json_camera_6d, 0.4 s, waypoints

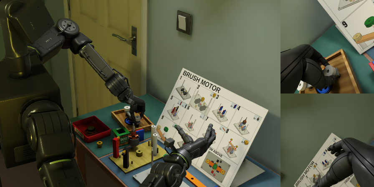R 165 104 1197, -2 -59 81, 100 -1 1, 81, tips 13 -10 103, 18 89 104, 3 90 105, -11 90 102, -24 88 86. L -12 101 1636, -1 89 45, -76 28 -59, 10, tips 12 -24 104, 13 -55 105, 5 -36 57, -8 -34 52, -17 -33 46. Base. Camera 884, 0 -89 -45
{"right": {"position": [0.165, 0.104, 1.197], "rotation": [-0.004, -0.806, -0.591, 1.000, -0.014, 0.011], "gripper": 0.081, "thumb": [0.013, -0.010, 0.103], "index": [0.018, 0.089, 0.104], "middle": [0.003, 0.090, 0.105], "ring": [-0.011, 0.090, 0.102], "little": [-0.024, 0.088, 0.086]}, "left": {"position": [-0.012, 0.101, 1.636], "rotation": [0.650, 0.348, -0.675, -0.759, 0.281, -0.587], "gripper": 0.010, "thumb": [0.012, -0.024, 0.104], "index": [0.013, -0.055, 0.105], "middle": [0.005, -0.036, 0.057], "ring": [-0.008, -0.034, 0.052], "little": [-0.017, -0.033, 0.046]}, "base": [0.000, 0.000, 0.000]}

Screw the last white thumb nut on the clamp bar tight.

{"right": {"position": [0.165, 0.105, 1.197], "rotation": [-0.004, -0.806, -0.592, 1.000, -0.013, 0.011], "gripper": 0.081, "thumb": [0.013, -0.010, 0.103], "index": [0.018, 0.089, 0.104], "middle": [0.003, 0.090, 0.105], "ring": [-0.011, 0.090, 0.102], "little": [-0.024, 0.088, 0.086]}, "left": {"position": [-0.012, 0.102, 1.637], "rotation": [-0.193, 0.441, -0.877, -0.981, -0.099, 0.167], "gripper": 0.000, "thumb": [0.014, -0.041, 0.098], "index": [0.016, -0.036, 0.098], "middle": [0.005, -0.036, 0.054], "ring": [-0.008, -0.034, 0.049], "little": [-0.018, -0.034, 0.043]}, "base": [0.000, 0.000, 0.000]}
